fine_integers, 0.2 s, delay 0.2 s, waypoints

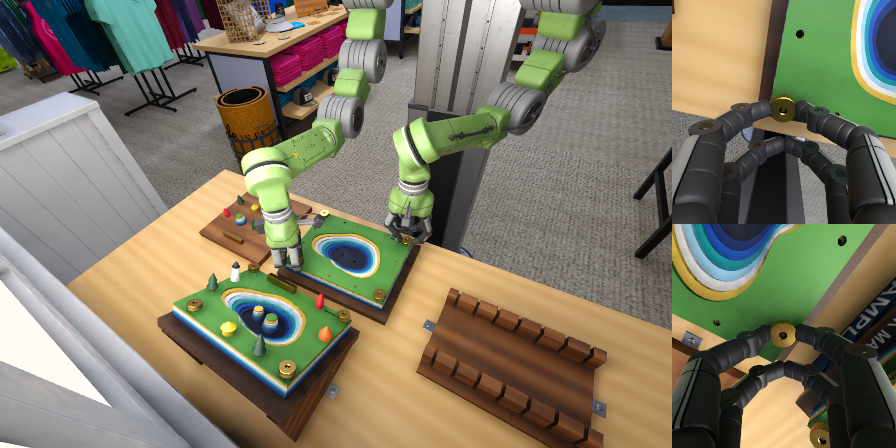R 594 -139 66, 2 -3 -100, 80 60 0, 17, tips 19 -17 146, 18 16 146, -18 5 142, -18 -5 142. L 390 67 67, -4 -1 -100, 24 -97 0, 18, tips 19 16 146, 18 -18 147, -18 -5 142, -18 5 143. Base. Camera 873 235 622, -55 -44 -71, -54 83 -10
59386,-13892,6604,13968,27785,-250,1705,1877,-1687,14607,1842,1617,14611,-1842,461,14155,-1842,-477,14165,39046,6667,6698,31126,3796,-604,1779,1875,1578,14641,1842,-1801,14657,-1842,-488,14238,-1842,539,14254,0,0,0

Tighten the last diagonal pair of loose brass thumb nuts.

59414,-13782,6644,14457,27549,-262,241,1843,1769,12632,1642,-2784,11713,-1842,-2635,12006,-1842,2519,12063,39024,6773,6645,31213,3117,-622,292,1862,-694,13557,1842,1688,12863,-1842,1482,13144,-1842,-1446,13068,-13,-42,-1
